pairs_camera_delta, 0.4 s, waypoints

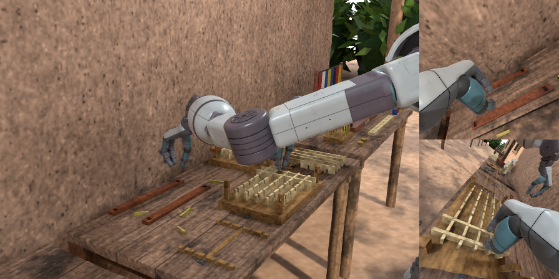R 297 103 1870, -2 96 27, -68 18 -71, 10, tips 21 37 153, 23 80 155, 9 54 92. L -119 84 1686, -1 95 30, 84 17 -52, 22, tips 21 -37 153, 30 -79 155, 6 -79 154. Base. Camera 754, 0 -95 -30

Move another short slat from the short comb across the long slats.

R: position x=+84 y=-37 z=+121 rotation rx=+1.2 ry=-1.7 rz=-1.2 grip=-1 thumb thumb_x=+0 thumb_y=+0 thumb_z=+0 index index_x=+1 index_y=+0 index_z=+0 middle middle_x=+0 middle_y=+0 middle_z=+0 | L: position x=+0 y=+0 z=+0 grip=+1 thumb thumb_x=+0 thumb_y=+0 thumb_z=+0 index index_x=+0 index_y=+0 index_z=+0 middle middle_x=+0 middle_y=+0 middle_z=+0 | base forward=+0 left=+0 turn_left=+0.0
